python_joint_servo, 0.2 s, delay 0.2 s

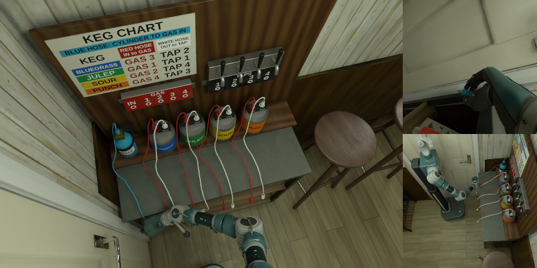R joints 35 19 -78 64 -64 28 57, 461 106 709, 38 35 -85, -34 91 22, 12, tips 15 31 124, 24 59 125, 6 58 125, -10 40 66, -21 39 59. Torso joints 793. Base. Camera 227 -66 2057, 39 -16 -91, -37 -93 0
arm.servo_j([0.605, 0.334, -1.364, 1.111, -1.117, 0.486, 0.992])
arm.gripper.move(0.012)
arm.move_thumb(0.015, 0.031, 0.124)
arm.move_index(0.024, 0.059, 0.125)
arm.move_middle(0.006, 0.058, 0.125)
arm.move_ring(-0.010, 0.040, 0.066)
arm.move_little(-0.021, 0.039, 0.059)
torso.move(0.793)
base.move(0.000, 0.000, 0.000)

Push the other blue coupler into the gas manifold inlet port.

arm.gripper.move(0.000)
arm.move_thumb(0.016, 0.045, 0.120)
arm.move_index(0.023, 0.052, 0.123)
arm.move_middle(0.006, 0.053, 0.123)
arm.move_ring(-0.010, 0.040, 0.061)
arm.move_little(-0.020, 0.039, 0.054)
